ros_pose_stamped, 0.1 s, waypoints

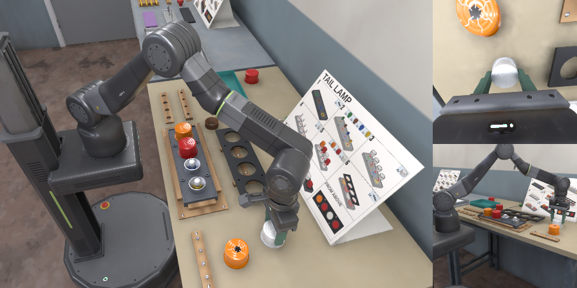R 491 -505 38, 0 0 -100, 1 100 0, 57. Base. Camera 236 -892 760, 18 70 -69, 97 -25 0
pose: {position: {x: 0.4915, y: -0.5048, z: 0.0384}, orientation: {x: 0.004, y: 1.000, z: 0.001, w: 0.001}}
gripper: {position: 0.0571}
base: {forward: 0.0000, left: 0.0000, turn_left: 0.000}

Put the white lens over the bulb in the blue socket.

pose: {position: {x: 0.4904, y: -0.5022, z: 0.0672}, orientation: {x: 0.006, y: 1.000, z: 0.000, w: 0.001}}
gripper: {position: 0.0512}
base: {forward: 0.0006, left: 0.0003, turn_left: 0.000}
